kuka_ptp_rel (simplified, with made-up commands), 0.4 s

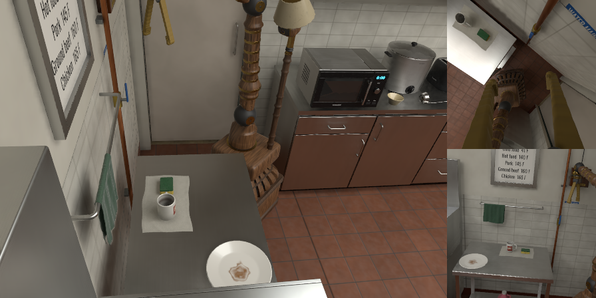R joints 27 -1 76 0 105 -28, 510 -251 609, 0 0 -100, 1 -100 0, 139. Camera 1641 967 1273, -64 -44 -63, -61 79 7

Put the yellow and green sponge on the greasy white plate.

PTP_REL {A1 -6.36, A2 0.19, A3 6.96, A4 -0.03, A5 -7.04, A6 0.47}
GRIP(89.8)
